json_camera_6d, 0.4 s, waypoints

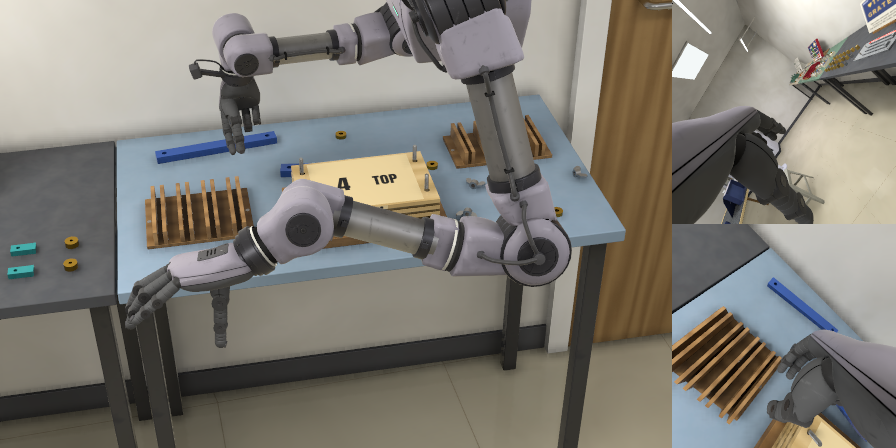R -189 -149 2127, 16 98 8, -20 -4 98, 40, tips 15 20 125, 23 75 125, 5 75 125, -11 40 66, -27 37 60. L -206 133 1447, -34 89 30, 94 31 14, 96, tips 15 12 123, 26 -105 124, 5 -106 125, -16 -106 122, -40 -102 103. Base. Camera 1264, -3 -81 -59
{"right": {"position": [-0.189, -0.149, 2.127], "rotation": [-0.966, 0.174, -0.193, -0.204, -0.044, 0.978], "gripper": 0.040, "thumb": [0.015, 0.020, 0.125], "index": [0.023, 0.075, 0.125], "middle": [0.005, 0.075, 0.125], "ring": [-0.011, 0.040, 0.066], "little": [-0.027, 0.037, 0.060]}, "left": {"position": [-0.206, 0.133, 1.447], "rotation": [-0.038, -0.327, 0.944, 0.940, 0.308, 0.145], "gripper": 0.096, "thumb": [0.015, 0.012, 0.123], "index": [0.026, -0.105, 0.124], "middle": [0.005, -0.106, 0.125], "ring": [-0.016, -0.106, 0.122], "little": [-0.040, -0.102, 0.103]}, "base": [0.000, 0.000, 0.000]}

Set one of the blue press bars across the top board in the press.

{"right": {"position": [-0.241, -0.186, 2.274], "rotation": [-0.964, 0.172, -0.202, -0.257, -0.419, 0.871], "gripper": 0.042, "thumb": [0.015, 0.018, 0.125], "index": [0.024, 0.076, 0.125], "middle": [0.005, 0.076, 0.125], "ring": [-0.011, 0.040, 0.066], "little": [-0.027, 0.038, 0.059]}, "left": {"position": [-0.206, 0.133, 1.447], "rotation": [-0.038, -0.327, 0.944, 0.940, 0.308, 0.145], "gripper": 0.096, "thumb": [0.015, 0.012, 0.123], "index": [0.026, -0.105, 0.124], "middle": [0.005, -0.106, 0.125], "ring": [-0.016, -0.106, 0.122], "little": [-0.040, -0.102, 0.103]}, "base": [0.000, 0.000, 0.000]}
